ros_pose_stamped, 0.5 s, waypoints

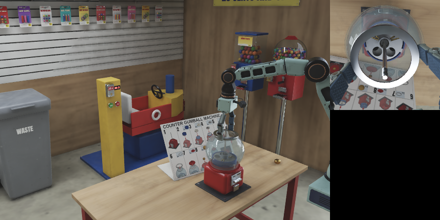R 482 250 1025, 0 1 -100, -31 95 0, 119. Base. Camera -413 1361 1604, 73 -60 -31, -64 -77 0
pose: {position: {x: 0.4821, y: 0.2503, z: 1.0247}, orientation: {x: -0.159, y: 0.987, z: 0.003, w: 0.002}}
gripper: {position: 0.1191}
base: {forward: 0.0000, left: 0.0000, turn_left: 0.000}

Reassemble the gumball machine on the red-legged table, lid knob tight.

pose: {position: {x: 0.4820, y: 0.2502, z: 1.0233}, orientation: {x: -0.159, y: 0.987, z: 0.001, w: 0.004}}
gripper: {position: 0.1352}
base: {forward: 0.0000, left: 0.0002, turn_left: 0.000}
